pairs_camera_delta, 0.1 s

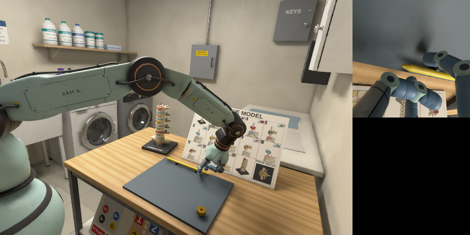R 129 232 787, -28 82 51, -79 -49 37, 38, tips 0 29 102, 23 13 147, -23 13 147. Base. Camera 1314, 6 -95 -30

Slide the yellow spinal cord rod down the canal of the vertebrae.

position x=+0 y=+0 z=+0 grip=-7 thumb thumb_x=+0 thumb_y=+0 thumb_z=+0 index index_x=-7 index_y=-4 index_z=+1 middle middle_x=+7 middle_y=-4 middle_z=+1 | base forward=+0 left=+0 turn_left=+0.0
